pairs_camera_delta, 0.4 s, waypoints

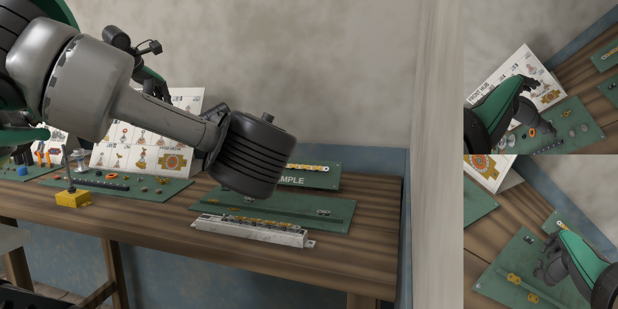R 0 81 922, 5 96 27, 37 -27 89, 6, tips 18 32 107, 18 62 108, 6 44 74, -10 40 66, -22 39 59. L -209 -120 995, 6 96 28, -43 27 -86, 96, tips 15 12 123, 21 -106 124, 4 -106 125, -13 -107 122, -28 -104 102. Base. Camera 370, -6 -96 -28

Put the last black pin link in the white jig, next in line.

R: position x=-5 y=+3 z=+50 rotation rx=+0.5 ry=-0.6 rz=-0.1 grip=+1 thumb thumb_x=+0 thumb_y=+0 thumb_z=+0 index index_x=+0 index_y=+1 index_z=+0 middle middle_x=+0 middle_y=+0 middle_z=+0 ring ring_x=+0 ring_y=+0 ring_z=+0 little little_x=+0 little_y=+0 little_z=+0 | L: position x=+0 y=+0 z=+0 | base forward=+0 left=+0 turn_left=+0.0
